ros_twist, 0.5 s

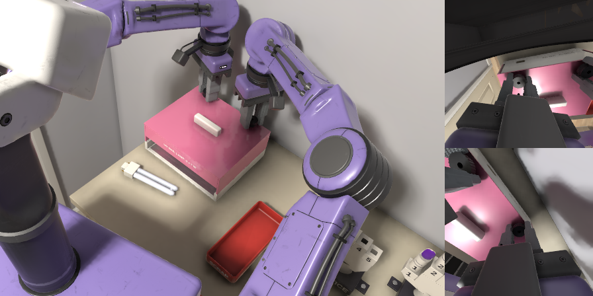R 575 -63 108, 0 0 -100, 79 -62 0, 26. L 603 64 109, -1 0 -100, -56 -83 1, 25. Base. Camera -64 -229 749, 62 22 -75, 45 -89 11

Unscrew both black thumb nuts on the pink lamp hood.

right_twist: {linear: {x: 0.001, y: 0.000, z: 0.001}, angular: {x: 0.00, y: -0.01, z: 1.73}}
right_gripper: {position: 0.017}
left_twist: {linear: {x: 0.000, y: 0.002, z: 0.001}, angular: {x: 0.01, y: 0.00, z: 1.73}}
left_gripper: {position: 0.017}
cmd_vel: {linear: {x: 0.000, y: 0.000}, angular: {z: 0.000}}
